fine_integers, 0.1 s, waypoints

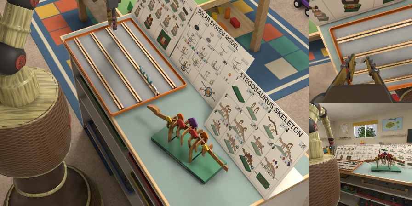R 403 592 97, 1 1 -100, 20 -98 -1, 35. Camera 462 -1217 1466, 5 67 -74, 100 -9 -1
40260,59210,9715,-31159,-3185,-117,3472

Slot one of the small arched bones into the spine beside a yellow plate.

42310,54124,10856,-31271,-3024,-31,2399
